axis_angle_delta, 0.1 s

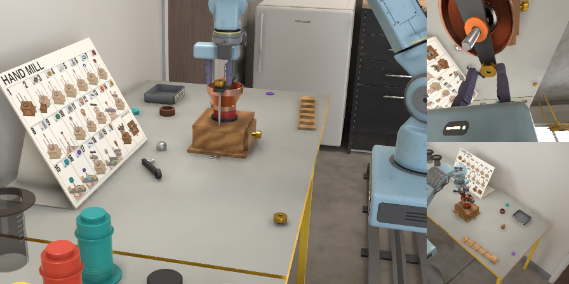R 545 56 949, -1 0 -100, -100 -7 1, 37. Base. Camera 230 1432 1312, 23 -91 -35, -97 -25 2

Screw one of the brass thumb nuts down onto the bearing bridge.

position: 0.1 -0.8 0.0; rotation: 0.01 -0.02 1.00 26.0
base: 0.0 0.0 0.0
